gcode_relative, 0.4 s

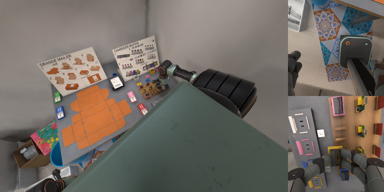R 364 -482 106, 4 -1 -100, 95 -31 4, 17, tips 0 -17 145, 12 17 146, -12 17 146. L 250 271 140, 0 0 -100, 0 -100 0, 126, tips 0 75 145, 12 -74 147, -12 -74 147. Base. Camera 98 -44 817, 36 -35 -86, -69 -72 0

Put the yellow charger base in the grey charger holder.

T1 G91 G1 X0.3 Y-0.6 Z-0.6 A-0.2 B0.0 C0.0 S2.3
T2 G91 G1 X0.1 Y-0.4 Z0.1
M100 (base) 7.2 -23.1 -10.5
